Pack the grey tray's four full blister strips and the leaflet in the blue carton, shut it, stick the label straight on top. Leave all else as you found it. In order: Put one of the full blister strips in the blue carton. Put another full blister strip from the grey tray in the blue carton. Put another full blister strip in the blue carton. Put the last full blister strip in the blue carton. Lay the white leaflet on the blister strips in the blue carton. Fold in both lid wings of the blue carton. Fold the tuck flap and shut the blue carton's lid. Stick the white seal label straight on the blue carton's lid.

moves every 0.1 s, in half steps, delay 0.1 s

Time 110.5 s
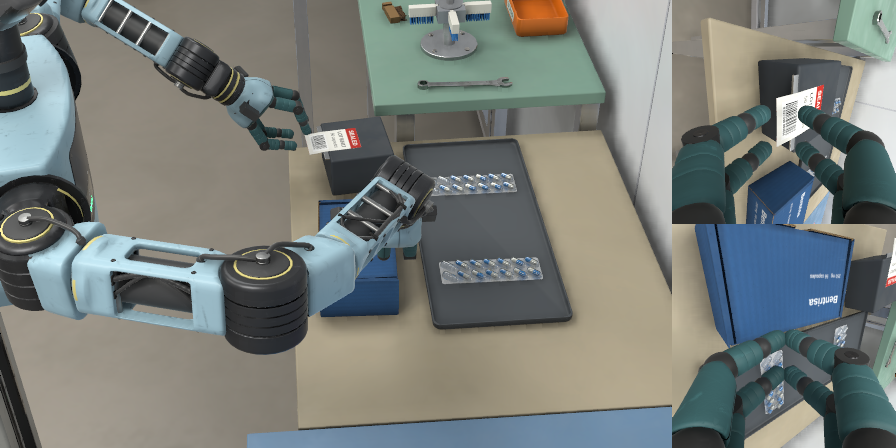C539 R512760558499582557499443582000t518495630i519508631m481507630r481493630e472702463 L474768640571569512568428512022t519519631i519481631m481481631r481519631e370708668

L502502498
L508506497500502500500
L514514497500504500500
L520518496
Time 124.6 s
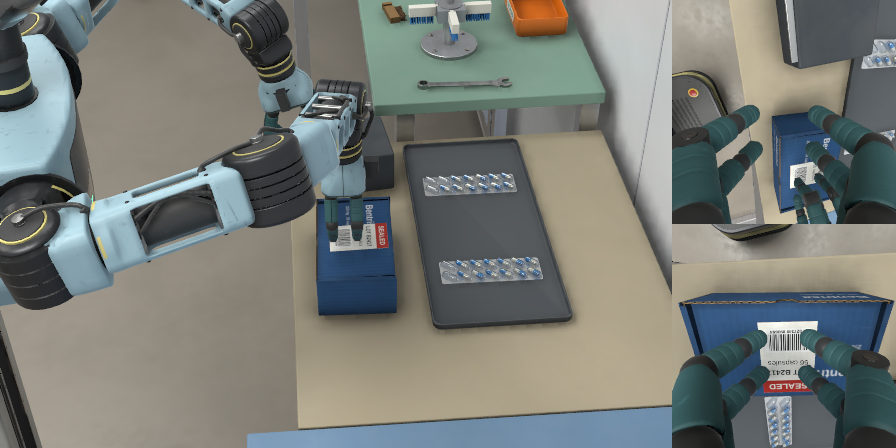C539 R494767574500600503499497600028t518478631i519522631m481522631r481478631e473692501 L479756614526597499597474500040t519528631i519472631m481472631r481528631e407695664

R511442377540500500500e489478314
R509446377538500501500
R507458399532500501500
R503470427522500502500
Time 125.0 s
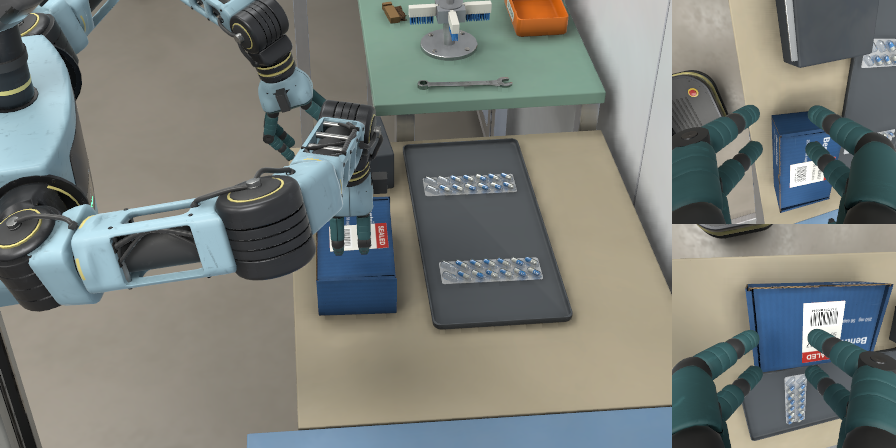C539 R497756553500596527499473596040t518472631i519528631m481528631r481472631e471687465 L479756614526597499597474500040t519528631i519472631m481472631r481528631e407695664

R502484460512500501500
hold
hold
hold
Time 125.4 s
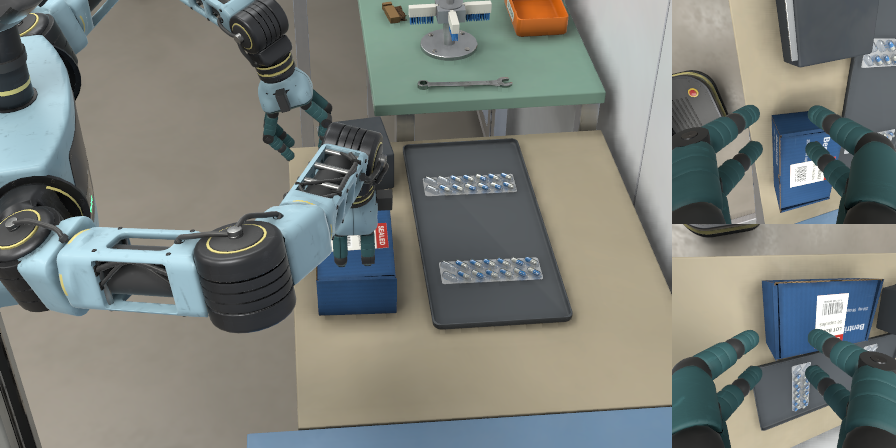C539 R497753546500594534500466594040t518472631i519528631m481528631r481472631e468688458 L479756614526597499597474500040t519528631i519472631m481472631r481528631e407695664

hold
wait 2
R500500498
R500500496
hold
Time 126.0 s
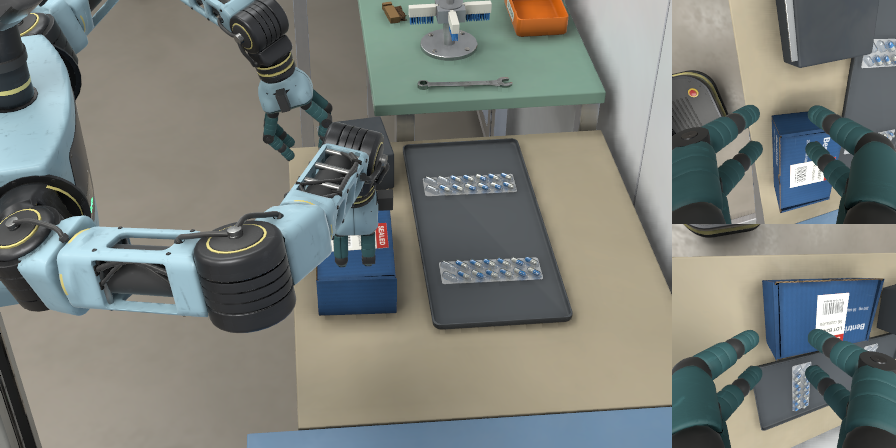C539 R497753546500594534500466594040t518472631i519528631m481528631r481472631e468688458 L479756614526597499597474500040t519528631i519472631m481472631r481528631e407695664

hold
hold
hold
hold
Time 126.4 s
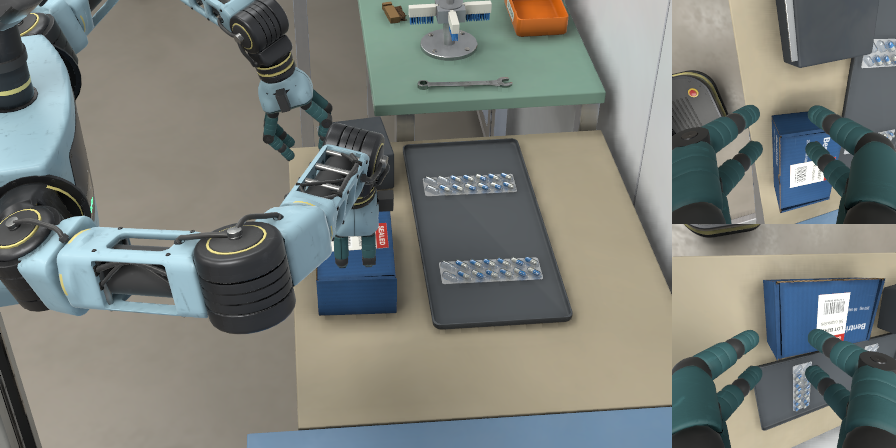C539 R497753546500594534500466594040t518472631i519528631m481528631r481472631e468689457 L479756614526597499597474500040t519528631i519472631m481472631r481528631e407695664

hold
hold
hold
hold
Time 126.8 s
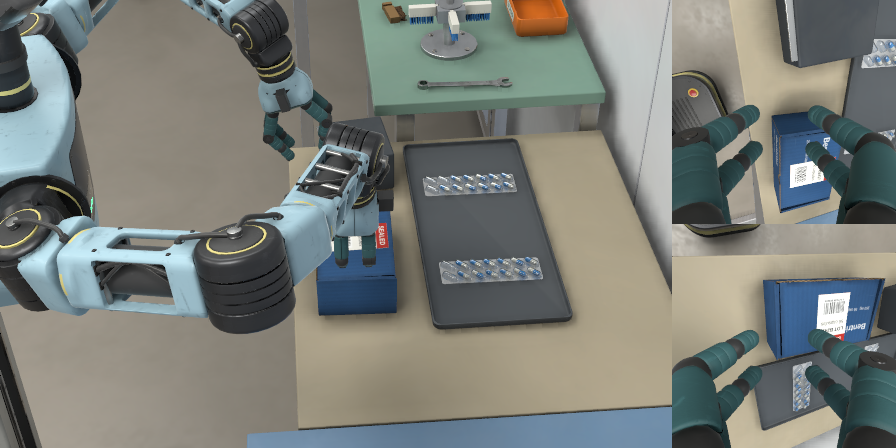C539 R498753546500594534500466594040t518472631i519528631m481528631r481472631e468689457 L479756614526597499597474500040t519528631i519472631m481472631r481528631e407695664

done
